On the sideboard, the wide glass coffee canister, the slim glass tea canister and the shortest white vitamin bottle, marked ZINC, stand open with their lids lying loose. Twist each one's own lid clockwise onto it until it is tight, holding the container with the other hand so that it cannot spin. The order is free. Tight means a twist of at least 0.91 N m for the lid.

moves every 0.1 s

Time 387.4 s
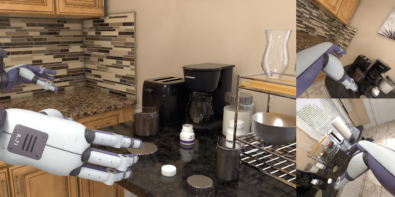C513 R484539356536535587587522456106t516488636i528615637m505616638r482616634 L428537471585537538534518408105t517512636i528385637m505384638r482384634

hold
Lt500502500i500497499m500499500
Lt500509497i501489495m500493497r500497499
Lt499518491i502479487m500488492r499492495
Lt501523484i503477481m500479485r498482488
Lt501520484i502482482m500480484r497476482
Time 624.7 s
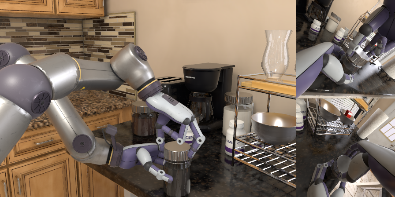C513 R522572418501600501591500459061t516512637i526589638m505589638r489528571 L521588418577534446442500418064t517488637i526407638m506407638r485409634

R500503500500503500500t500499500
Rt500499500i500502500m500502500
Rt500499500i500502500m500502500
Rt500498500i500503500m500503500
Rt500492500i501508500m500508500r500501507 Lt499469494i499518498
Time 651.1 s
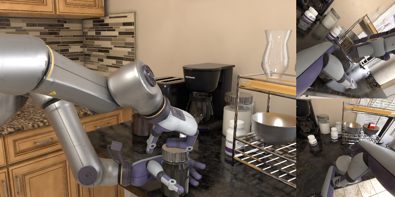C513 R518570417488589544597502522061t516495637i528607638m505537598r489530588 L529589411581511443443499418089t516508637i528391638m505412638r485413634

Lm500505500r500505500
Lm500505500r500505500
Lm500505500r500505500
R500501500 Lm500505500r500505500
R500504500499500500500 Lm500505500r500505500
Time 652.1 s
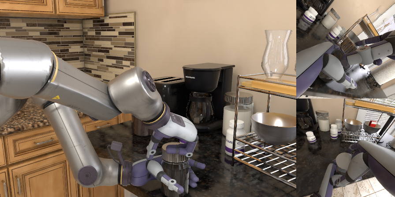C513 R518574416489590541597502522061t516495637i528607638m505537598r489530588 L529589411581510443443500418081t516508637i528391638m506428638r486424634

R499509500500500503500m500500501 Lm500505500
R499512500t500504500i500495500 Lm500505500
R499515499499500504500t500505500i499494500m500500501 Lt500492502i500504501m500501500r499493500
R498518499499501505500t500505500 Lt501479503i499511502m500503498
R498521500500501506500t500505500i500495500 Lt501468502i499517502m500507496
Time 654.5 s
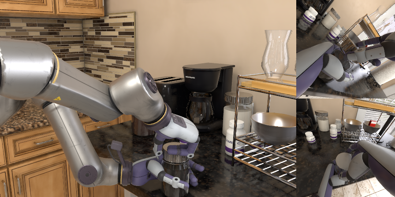C513 R519574416489590542598502522034t517518637i527601638m506536596r489530588 L529589411581511443443499418050t516485639i527403640m505433637r485417633

Rt500498500i500498500 Li501507500m500508497r500502500
Rt501510498i499485500m500499499r500500498 Lt498490500i501508500r500497500
Rt501522496i498474499m500498495r500498495 Li501506500
Rt502528494i498468497m500498495 Li501505501
R495526500499501508500m500498495r500499495 Li501504501r500502500
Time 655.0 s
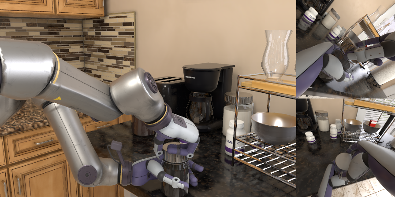C513 R519575416488590542598502522030t517519637i527596638m505535593r489529585 L529589411582511443443499418049t515485639i526405639m506433637r485416633

R495526500499503507500t502530493i497469496m500498495r500499495 Li501505501r500504500
R495526500500506507500m500498495r500499495 Li501506500r500503500
R495526499500507507500m500499495r500499495 Li501506500m500507497r500497500
R494525499500507506500m500499495r500499495 Li501506500
R495525499499507506500m500499495r500499495 Li502504501m500508497
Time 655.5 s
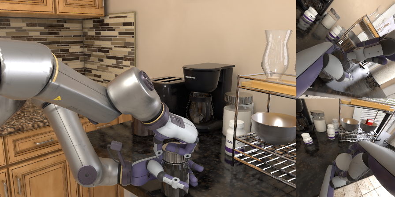C513 R519574416491590543599503515030t514518637i526594638m505536589r489528577 L529589411581510443442499418049t515485639i526406639m505433637r485417633

R495525499499508506500 Li502504501r500503500
R495525499500508506500r500500497 Li502504501
R495525499500508506500 Li501505501m500507497
R496525499499509506500t506530493m500498497r500501498 Li501505501r500497500
R496525499499508505500 Li501506500
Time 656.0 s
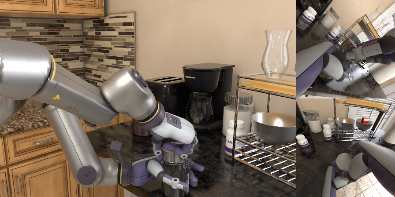C513 R519574416495590544600504505030t511519636i526594638m506538588r489527571 L529589410581510442442500419050t514485639i527404640m505433638r485419633

R496525499500506505500 Lt501490500i501506500
Li502505500r500503500
Li502503501
Lt501491501i502503501
R496525499499504505500 Li502504501r500497500
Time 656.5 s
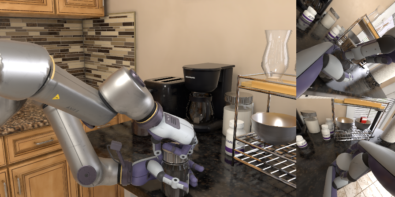C513 R519575416496589545600503502030t511520636i526594638m506538588r489528571 L529589410581510442442500419050t515485639i527404640m505433638r486419633

R496525499499506505500 Li502505500m500507497
R496525498499508505500 Li502506500
R496524498499509505500 L502502502i502505500r500503500
R496524498500509505500 Li502504501
R496524499500509505500 Lt502488500i502503500
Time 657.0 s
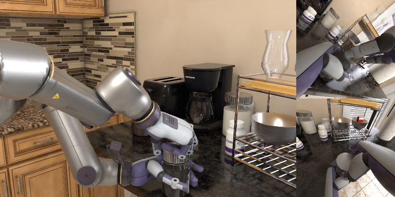C513 R519575416499589545600503495030t511520636i526595638m505538588r489528571 L529589410581510442442500419052t514487639i526406640m505431639r485419633

R495525499499508505500 Li502502500m500509496r500497500
R495525499499506505500 Li502503500
Li502502501
Li502502501r500503500
R496525499500504505500 L502501503499499500500i502502500
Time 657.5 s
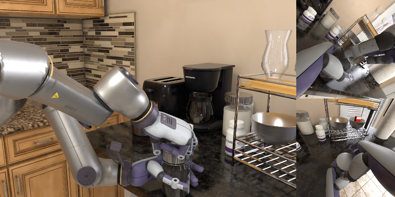C513 R519575416501589545600503491030t511520636i526595638m505539588r489528571 L529589410581510442442500419051t515486639i526406640m505431639r485416633

Li502503500
Li502503500r500497500
Li502502500
R496525499500506505500 Li502502500r500498500
R495525499500509505500 L501501503500498501500i502502500r500504500
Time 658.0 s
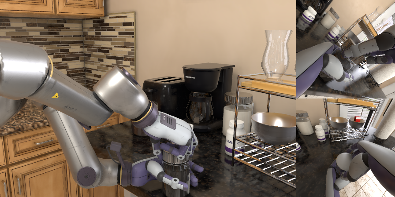C513 R519575416502589545599503489030t511520636i526595638m506539588r489528571 L529589410581510442442500419050t515486639i526407640m505431639r485416633

R495525499500510505500 Li502501500
R496526499500509505500 L501501504499498501500i503501500r500502500
R496526500500509505500 L500501505i502502501r500496500
R495526500500509505500 L500501505499497501500i502502501
Rm500498497 Li503502500r500499500
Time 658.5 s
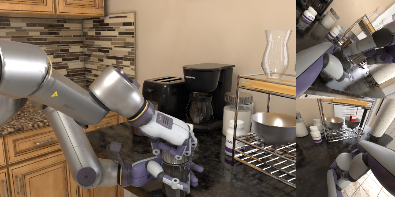C513 R519575416507589544598502479030t509520636i526594638m505539588r489528571 L529589410581510443442500418050t515486639i526407640m505431639r485415634

Li503502500m500508496r500504499
Lt502489500i503501500
Li503501500r500503500
R496526499501505506500 Lt502488500i503502500m500509496r500499501
R496526499501507506500 L499501505i503502500r500498501
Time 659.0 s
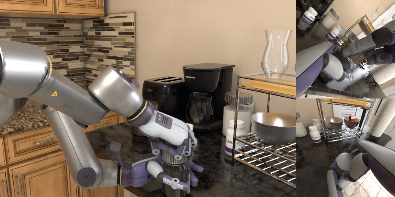C513 R519575416507589544598502479030t509520636i526595638m506539588r489528571 L529589410582510443443500418050t515486639i526407640m506431639r485418634

R496526499500509505500 Li503502500
R496527499500510505500 L499501506t503489500i503501500
R496527499501510505500 L498502506499497501500i503500500r500501499
R496527498501510505500 L498502507i503500500
R496527498501510506500 L498502507i503501501m499507497r500501500
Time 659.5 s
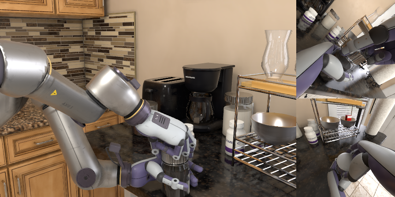C513 R519575416512590543595502470031t508520636i526594639m506539589r489528571 L528589410582509443443501418049t515485639i526407640m505431639r485417633

Rm500498498 Li503502501m500508497r500502500
L498501507499497502500i503501500m500509496
Li503501500m500511495r500499500
Li503501500
Li503501500
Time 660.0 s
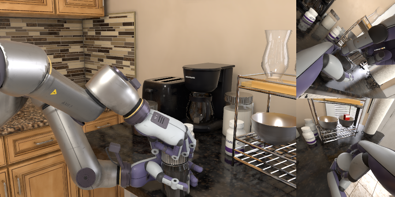C513 R519575416512590542595502467031t507520636i526594638m506540589r489528571 L528589410582510444443501418050t516485639i526407640m505430639r485416634

R496527499502507505500 Li503501500m499509495r500502500
R496527499502509505500 L498501508499497501500i503501501m499509496r500503500
R496527499501510505500 Li504500500m500510495r500502500
R497527500502508505500 L499501508499497502500i504501500r500499500
R497527500502506505500 Li504502500r499498500
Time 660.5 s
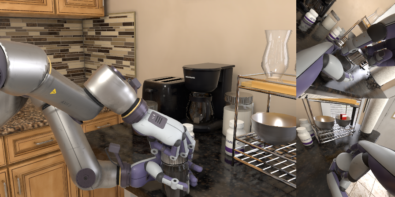C513 R518575415515590541592502461031t507519636i526594639m505540589r489528571 L528589410583510445444502417050t516486639i526407640m506431639r485416634

Li504501500
Li504499500m499509496r500504499
Lt501489500i504499500
R498526501 L499501507t501488500i504501500r500503500
R498523501502502504500 L499501506i504502500r500499501
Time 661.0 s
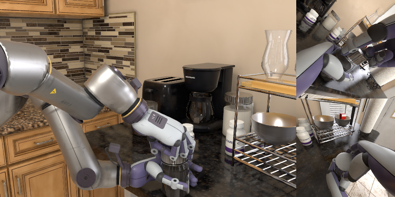C513 R518575415515590540592502460031t509519636i526594639m506540589r489528571 L528589410583510445444501417050t516486639i526407640m505431639r485418633

R498520502502501503500 L499501505498499501500i504502500r500498501
R498516502502499502500 L499501504499500501500i504501500
R499511502502498501500t506520497i498480498m500499499 L500501503499500501500i504500500
R499506502502497501500t501505500i500495500 L500501502499500501500t500489500i504499500r500502499
R500502503502497500500t499500500i500501500m500500501 L500501502i504500500
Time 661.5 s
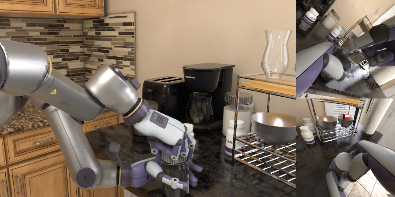C513 R518575416513590541594502467033t510518636i527595639m506539588r489528571 L528589410582509444444500417049t517484639i526406640m506430639r485417634

R500499502502497500500t499499500i500501500 L500501501500500501500t500482498i502512499m500517496r500504499
R500497501501498500500t499498499i500501500 Lt500474492i501519496m500528494r500502500
R500497501501499500500i500501500 Lt500474493i501517497m500529494r500502500
Rt501491500i500506500m500499502r500500505 Lt499477493i502508498m500523494r500504500
Rt504483501i501513500m500498504r500501510 L500500500i502501500m500520493
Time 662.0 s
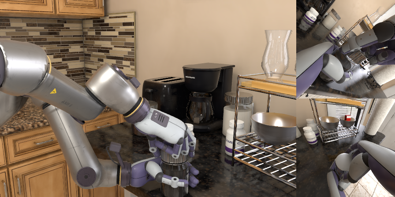C513 R518574416512590542595502469042t510512636i527601639m505539590r489528574 L528589411582510444443500418032t519476634i525422636m505433643r486421633

R500498499t505480501i501514499m500498507r500501512 Lt497481496i503499500m500521492r500504499
R500494499t505486500i501508499m500499506r500502510 Li503500500r500504499
R499487500i500501500m500499504r500502507 Li503501500m500521492r500502500
R499480499500498500500t502498500i500497500m500499502r500502505 Lt497482497i503502500m500522492r500500501
R499475498500495500500i499496500 L499499500i503502500r500501500
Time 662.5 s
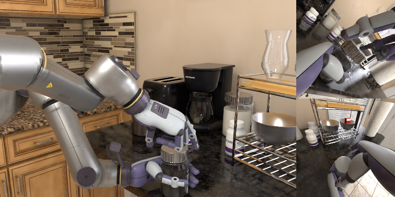C513 R518567416511590543596502471062t516494637i528609638m506536598r489530587 L528589411582510444444499417032t518476634i525422636m506433643r486423634

R500472496500493500500t501500500m500500501 L499496500t496482497i503501501
R500473496501492500500 L501493501i503500501m500523491r500502500
R500478496505493501500 L505489504500499500500i503500500
R501484497510495502500 L509488508500497500500i503501500
R501485497513495502500 L514490512501492500500i503501500m500523490r500502500
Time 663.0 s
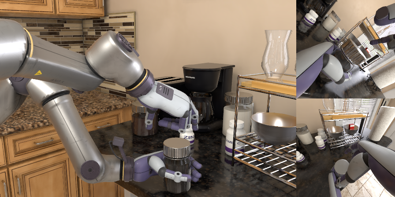C513 R518556415504586550598505482061t516494637i528608638m505536598r489531588 L530586412583510445445499416033t515477634i525421637m505433643r486423634

R501484497515495502500 L517494515501487501500i503501500m500524490
R501483496516495502500 L519497515500483501500i503501500r500503499
R500484497515494502500 L519498515500481500500i503501500
R500484497515494501500 L520498514500481500500i503501500m500524490
R500485498516495501500 L520499515500481501500i503501500
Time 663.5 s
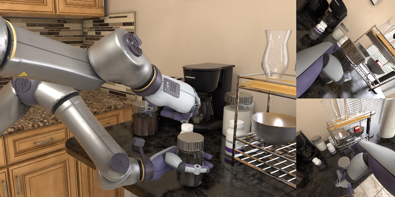C513 R518547414495569572599512495061t516494637i528608638m505536598r489531588 L541585422596509472472499404032t515477634i525422637m505434642r486424633

R500486498516496501500 L520499515500480501500i503501500
R500487499516496500500 L519499514500480501500i503501500m500524489
R500488499516496499500 L520499514500481501500t500482498i503501500m500525489
R499489500516496499500 L521499515500481500500i503501500
R499490500517497499500 L521499515500481500500i503501500
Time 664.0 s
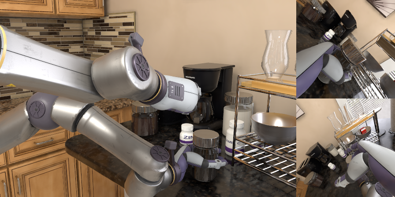C513 R517538415489542590599511507061t516494637i528608638m506536598r489531588 L554585432599509511511499401033t515478635i525422637m505435642r486424633

R499491500518498498500 L520499514500483501500i503500500m500525489r500501500
R499492501517499498500 L518500514500487501500i503500500
R498494502516499497500 L515502513500491500500i503500500m500525488
R498496502515500497500 L509506508500495500500i503501500
R498497502514501498500 L504507504i503501500m500526488
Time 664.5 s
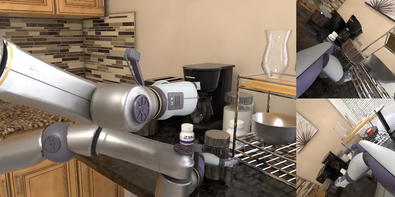C513 R517533416490513599599503510061t516494637i528608638m505536598r489531588 L561588439595510529529500404033t515478635i525422637m506436641r486424634

R498499503513501498500 L501506502i503501500
R498500503510501498500 L500504501t500487498i502500500m500514494
R499500502506501499500 L500502500t500497500m500504499r500501500
Lt500501500i500499500m500499500r500499500
Lt499501500i500498500m500499500r500498500
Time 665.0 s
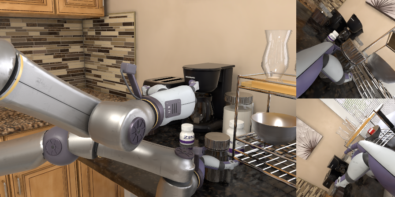C513 R516533416491501600600500509061t516494637i528608638m506536598r489531588 L561589439595510529529499404036t516480635i525421637m505433642r486423634

Lt499501500i500497500m500499499r500497500
Lt499501500i500497500m500499499r500497500
Lt500507501i501492501m500492499r499493500
L500501500500500500500t501514501i501485501m500487497r499489500
Lt501519501i502479500m500477496r499486500
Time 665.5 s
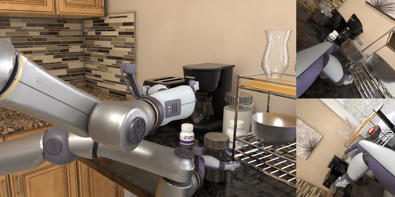C513 R516533417491501600600500509061t516494637i528608638m505536598r489531588 L561589439595510529529499404060t516491636i526408638m506421640r485413634

Lt501517501i502478500m500478498r499483500
L500500500t501515501i502483500m500476499r499484500
Lt500512500i501490500m500481500r499487500
Lt500506499i500497500r499491500
Lt500501500i500501500
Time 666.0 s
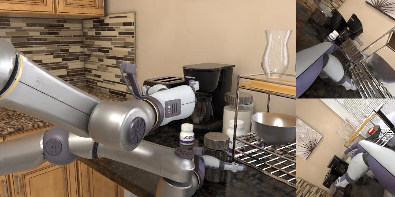C513 R516533417491501600600500509061t516494637i528608638m505536598r489531588 L561589439595510529529499404105t516511636i528387638m505391638r483391634

Lt500498501i500502500
Lt500496501i500502500
Li500503500
Lt500494502i500503501m500501500r500504500
L500500500t500499500i500501500r500499500
Lr500499500
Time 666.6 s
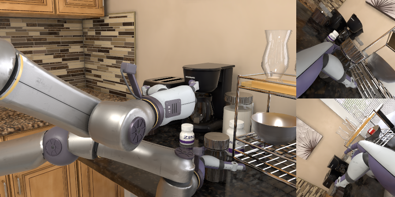C513 R516533417491501600600500509061t516494637i528608638m505536598r489531588 L561589439595510529529499404098t517506637i528391638m505391638r483391634

hold
hold
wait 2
L496499498
L490498497
L482497494
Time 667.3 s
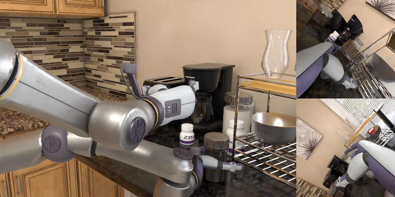C513 R516533417491501600600500509061t516494637i528608638m506536598r489531588 L560589439595510529529499404099t517506637i528391638m505391638r483390634

L475497493m500499500
L467495490
L461494490
L457493492
L457494498499501501500
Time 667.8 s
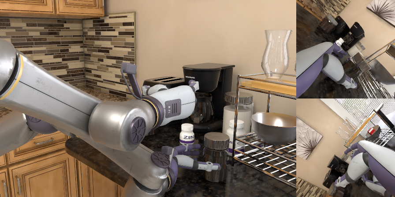C513 R516533417491501600600500509061t516494637i528608638m506536598r489531588 L543587434595510529529500404099t517506637i528391638m505390638r483390634

L464496514499502503500
R500500500 L472498531499502505500
L479499544499502506500
L481500550499503506500
L484502552499503506500
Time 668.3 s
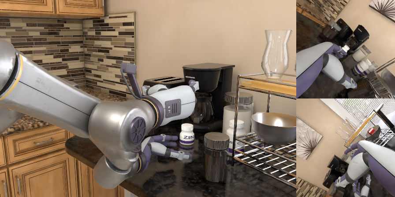C513 R516533416491501600600500509061t516494637i528608638m505536598r489531588 L526585451595518524524500403099t517506637i528391638m506390638r483390634

L487502552499503505500
L492504551499503505500
L494505551499503505500
L496506549499503504500
L496505548500503503500
